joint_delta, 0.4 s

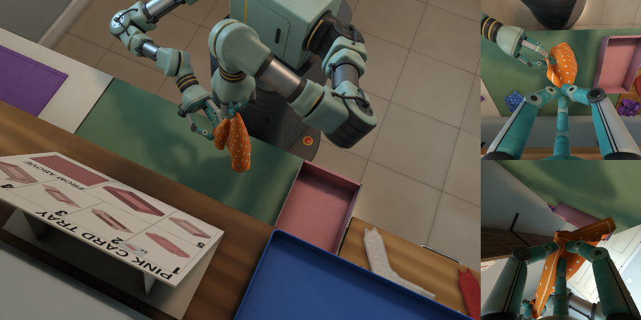R joints 53 35 -68 134 -154 44 108, 413 78 138, 32 92 -24, -94 33 1, 19, tips 0 -15 147, 14 8 147, -19 11 146. L joints 119 31 -76 98 -118 147 151, 409 138 345, -1 0 -100, -69 72 0, 0, tips 0 9 145, -1 -4 145, -10 -1 144. Torso joints 250. Base. Camera 790 450 1191, -32 -23 -92, -64 76 3

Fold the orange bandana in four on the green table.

R501501500499503498499485t500508500i492495500m506496500 L500500500500500500500528t500477485i474520474m528512479 B500500500
